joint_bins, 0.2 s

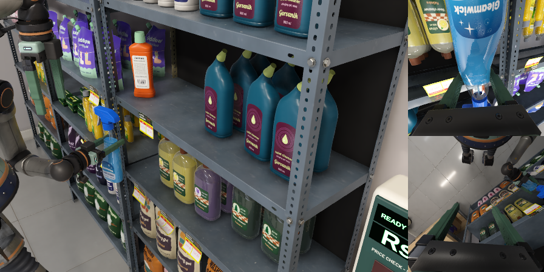R joints 150 0 -119 62 -27 101 -128, 384 0 547, 0 0 -100, 0 100 0, 80. L joints -11 17 -24 124 -81 -95 73, 352 380 235, 41 91 0, -91 41 1, 55. Torso joints 364. Camera 819 -697 863, -12 87 -48, 99 13 -1

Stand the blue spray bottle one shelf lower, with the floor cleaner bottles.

128 128 128 128 128 128 128 255 118 133 135 108 131 130 157 160 128
